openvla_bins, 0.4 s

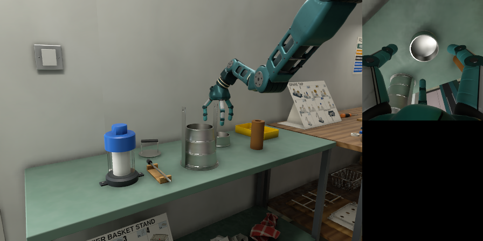R 175 -6 1139, 1 98 21, 88 9 -46, 117, tips 0 -67 153, 57 33 153, -58 33 153. Base. Camera 363, 0 -98 -22

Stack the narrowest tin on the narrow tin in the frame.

127 132 130 128 128 128 202 128 128 128 128 128 128 128 128 128 128 128 128
